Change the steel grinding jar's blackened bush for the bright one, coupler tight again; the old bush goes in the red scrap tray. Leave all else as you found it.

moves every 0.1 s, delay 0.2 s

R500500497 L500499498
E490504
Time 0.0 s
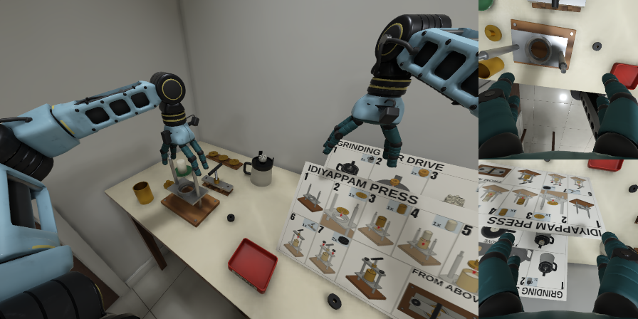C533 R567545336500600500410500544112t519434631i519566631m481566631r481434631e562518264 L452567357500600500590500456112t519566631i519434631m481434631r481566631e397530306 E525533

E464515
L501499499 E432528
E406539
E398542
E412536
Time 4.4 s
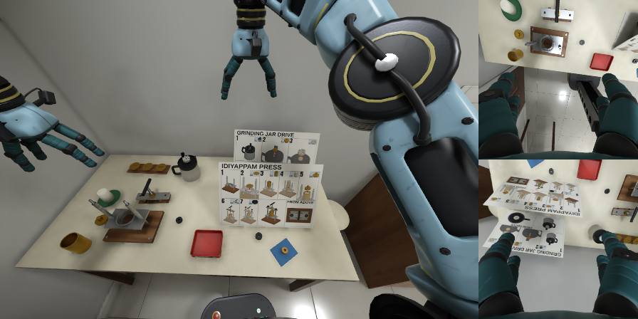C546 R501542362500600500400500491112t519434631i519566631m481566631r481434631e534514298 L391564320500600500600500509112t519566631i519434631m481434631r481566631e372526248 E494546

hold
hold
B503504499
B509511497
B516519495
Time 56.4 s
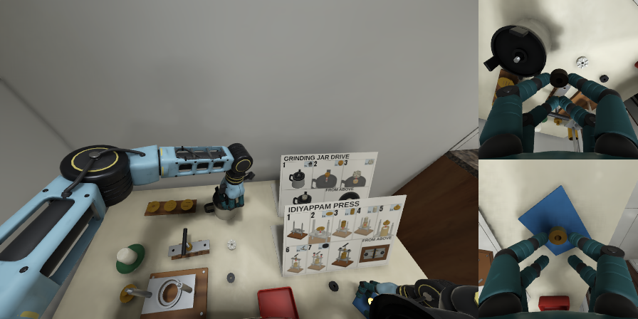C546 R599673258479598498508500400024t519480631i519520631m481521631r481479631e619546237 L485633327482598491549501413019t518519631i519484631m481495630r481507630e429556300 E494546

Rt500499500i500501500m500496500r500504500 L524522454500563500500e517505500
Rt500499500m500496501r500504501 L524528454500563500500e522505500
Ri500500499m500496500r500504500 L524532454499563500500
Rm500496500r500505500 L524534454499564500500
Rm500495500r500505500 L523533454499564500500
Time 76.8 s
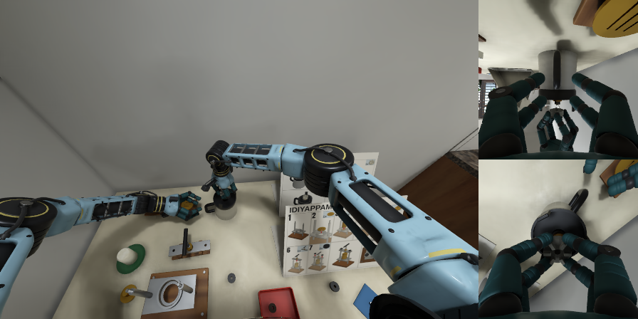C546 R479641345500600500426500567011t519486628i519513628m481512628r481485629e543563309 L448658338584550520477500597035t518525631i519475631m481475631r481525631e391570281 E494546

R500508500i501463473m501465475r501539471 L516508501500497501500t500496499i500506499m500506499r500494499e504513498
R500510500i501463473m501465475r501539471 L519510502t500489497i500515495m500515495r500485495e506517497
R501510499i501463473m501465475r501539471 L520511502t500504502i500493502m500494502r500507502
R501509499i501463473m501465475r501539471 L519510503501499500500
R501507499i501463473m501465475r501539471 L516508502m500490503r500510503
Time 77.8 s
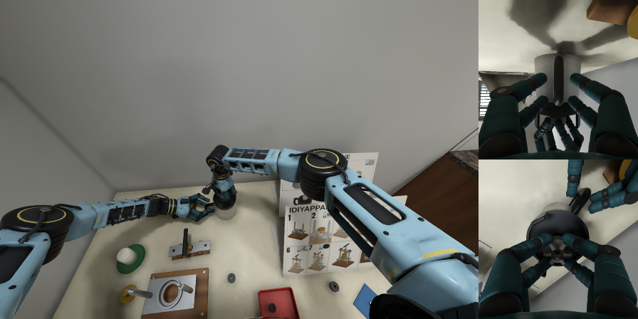C546 R478646346500600500426501567011t519486628i519513628m481512628r481486629e540566308 L457664340584550522475500597030t518523631i519477631m481478631r481522631e395577281 E494546

Ri501463473m501465475r501538472 Lt500495500m500504500r500495500
Ri501463473m502465475r501538471 Lt500495500i500504500m500504500r500495500
Ri501463473m502465475r501539471 Lt500495500i500504500m500504500r500495500
Rt498523488i502463473m502465475r502538472 Lt500495500m500504500r500495500
Ri502463473m502465475r502538472 Lt500495500i500504500m500504500r500495500
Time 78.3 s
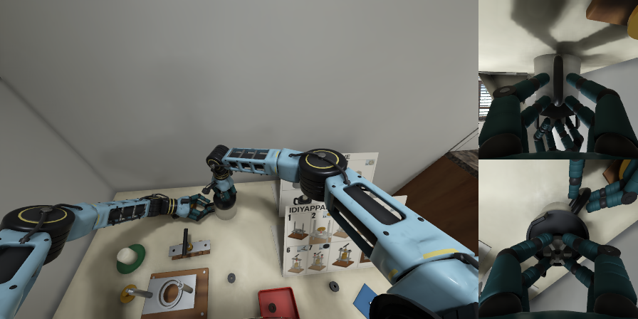C546 R478646346501600500426501567011t520486628i519513628m481512628r481486629e540566308 L457664340584550522474500597020t518517631i519481631m481482631r481517631e395578281 E494546

Ri502463473m502465475r502538472 Lt500497500i500504500m500504500r500495500
Ri502463473m502465475r502538472 Lt500500499m500499500r500500499
Ri502463473m502465475r502538472 Lt500498499i500501500m500502499r500498499
Ri502463473m502465475r502538472 Lt500486494i500518492m500519491r500480490
Ri502463473m502465475r502538472 Lt500474486i500533479m500535478r500464477
Ri502463473m502465475r502538472 Lt500469479i500542467m500543467r500457465
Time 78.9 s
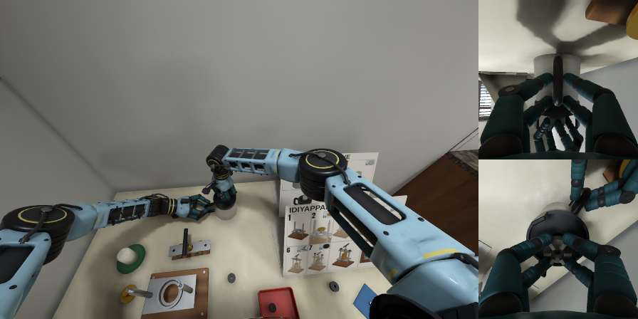C546 R478646346501600500426501567011t519486628i519513628m481512628r481486629e540566308 L457664340584550522474500597011t518513631i519486631m481485631r481514631e395577281 E494546

Ri502463473m502465475r502538472 Lt500470480i500541468r500458466
Ri502463473m502465475r502538472 Lt500471481
Ri502463473m502465475r502538472
Ri502463473m502465475r502538472 Lt500472482
Ri502463473m502465475r502538472
Ri502463473m502465475r502538472
Ri502463473m502465475r502538472
Ri502463473m502465475r502538472
Ri502463473m502465475r502538472
Ri502463473m502465475r502538472
Ri502463473m502465475r502538472 L500498498
Ri502463473m502465475r502538472
Ri502463473m502465475r502538471
Ri502463473m502465475r502538471
Ri502463473m502465475r502538472
Ri502463473m502465475r502538472
R502500499501503500500i502463473m502465475r502538472
R502501499501515500500i502463473m502465475r502538472
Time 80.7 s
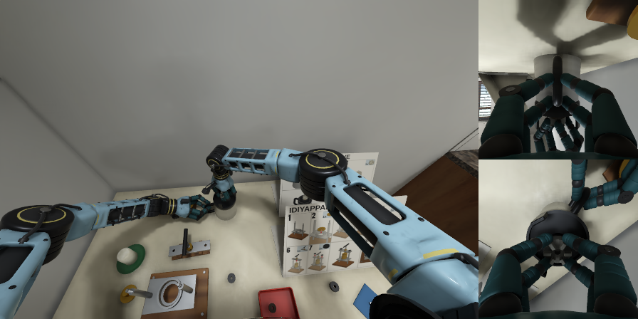C546 R478646346500600500425501567011t519486628i519513628m481512628r481486629e540566308 L457664340584550522474500597006t519510630i519488630m481487630r481510630e395577281 E494546

R502501499500530500500i502463473m502465475r502538472
R501502499500547501500i502463473m502465475r502538472
R501502499500561501500i502463473m502465475r502538471
R501502499500569500500i502463473m502465475r502538471
R501502499500573500500i502463473m502465475r502538471
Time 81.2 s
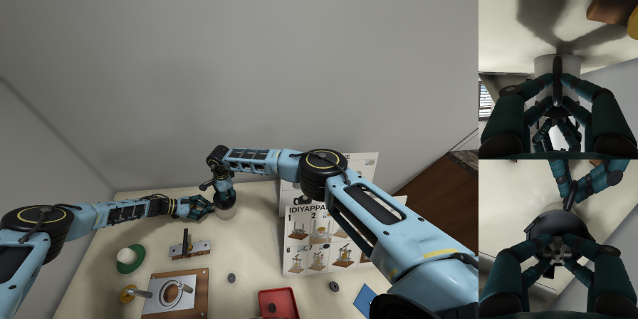C546 R478646346500600500452500588011t519486628i519513628m481512628r481486629e540566308 L457664340584550522474500597006t519510630i519488630m481487630r481510630e395577281 E494546

R501502499500574500500i502463473m502465475r502538472 Lt500472483i500541467m500542467
R501502499501575500500i502463473m502465475r502538472
R501502499501575500500i502463473m502465475r502538471
R501502499500575500500i502463473m502465475r502538471
R501502499500575500500i502463473m502465475r502538472
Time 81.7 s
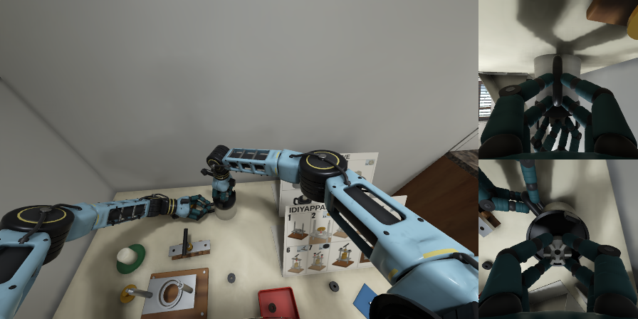C546 R478646346500600500549500587011t519486628i519513628m481513628r481486629e541567308 L457664340584550522474499597006t519510630i519488630m481487630r481510630e395577281 E494546

R501502499500575500500i502463473m502465475r502538472
R501502499500575500500i502463473m502465475r502538472
R501502499500575500500i502463473m502465475r502538472
R501502500500575500500i502463473m502465475r502538472
R500502500500575500500i502463473m502465475r502538472
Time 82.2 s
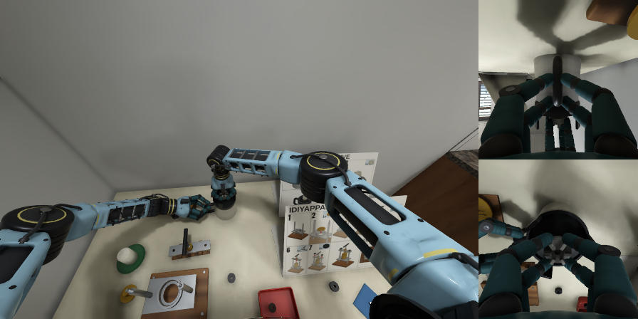C546 R478646346500600499600500502011t519486628i519513628m481513628r481486629e541568308 L457664340584550522474499597006t519510630i519488630m481487630r481511630e395577281 E494546

R501502500500575500500i502463473m502465475r502538472
R501502500500575500500i502463473m502465475r502538472
R501502500500575499500i502463473m502465475r502538472
R501502500500575499500t498522489i502463473m502465475r502538472
R501502500500575500500i502463473m502465475r502538472
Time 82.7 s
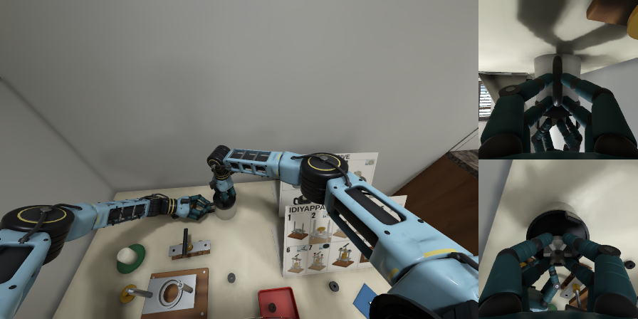C546 R478646346499600500553500415011t519486628i519513628m481513628r481486628e541569308 L457664340584550522474500597006t519510630i519488630m481488630r481511630e395577281 E494546

R501502500500575500500i502463473m502465475r502538472
R501502500500575500500i502463473m502465475r502538472 Lt499473483i500541466r500458465
R501502500500575500500i502463473m502465475r502538472
R501502500500575500500i502463473m502465475r502538472
R502502500500575500500i502463473m502465475r502538472
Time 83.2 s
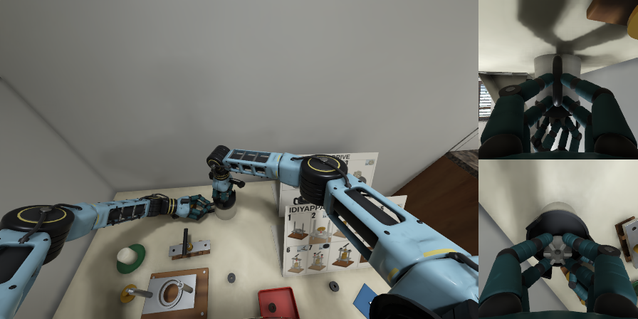C546 R478646346500600500454500411011t519486628i519513628m481513628r481486628e541570307 L457664340583550522474500597006t519510630i519488630m481488630r481511630e395577281 E494546

R502502500500575500500i502463473m502465475r502538472
R502501500500573500500t499518492i502470481m502472483r502531480
R502501499500561500500t500506498i501489495m501490496r501512495
R502501499500547500500t500499500i500501500m500501500r500499500
R502501499500529500500t500497500i500503500m500503500r500497500
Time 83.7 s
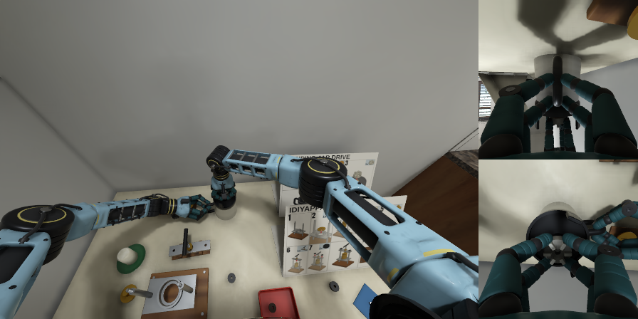C546 R478646346500600500400500492012t519486629i519513628m481513628r481486629e541571307 L457664340584550522474500597006t518510630i519488630m481488630r481511630e395577281 E494546

Rt500495500i500504500m500504500r500495500 L501498499
Rt499491501i500510501m500510501r500491501
Rt499489502i500512502m500512502r500489502 Lt500473484m500542466
Rt500493502i500510502r500493502
Ri500504501m500504501
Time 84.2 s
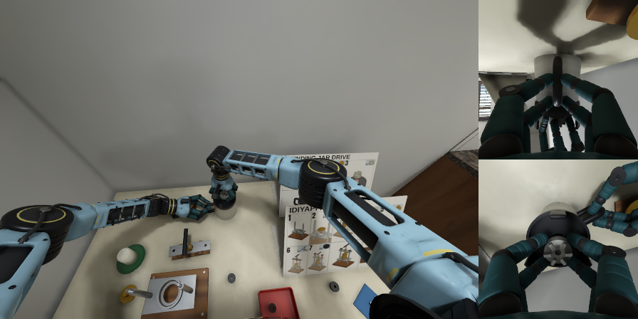C546 R478646346500600500403500525027t519478629i519521629m481521629r481478629e542572306 L457664340584550522474500597006t518510630i519488630m481487630r481510630e395577280 E494546

Ri500501501m500502501
R501498499500498500500m500502501r500499501
R501495499500487500500
R501491499500473500500r500499501
R501489499500455500500
R502489499500443500500r500500499
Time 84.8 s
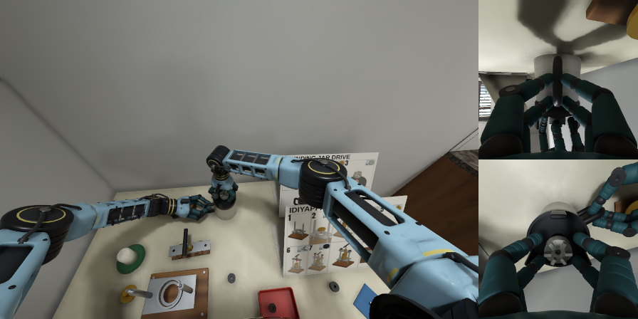C546 R478646346500600500402500522039t519473631i519527631m481527631r481473631e542571306 L457664340583550522474500597006t519510630i519488630m481488630r481511630e395577280 E494546

R501492498500435500500m500499500r500500499
R501495499500432500500
R501498499500430500500
R501499499500430500500
R502499498500430500500
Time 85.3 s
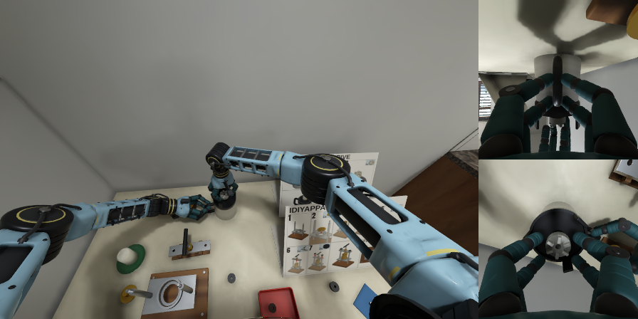C546 R478643346500600500414500449039t519473631i519527631m481527631r481473631e542569307 L457664340583550522474500597006t519510630i519488630m481488630r481511630e395577280 E494546

R502499498500430500500
R501499499500430500500
R501499499500430500500
R501499499500430500500
R501499498500430500500
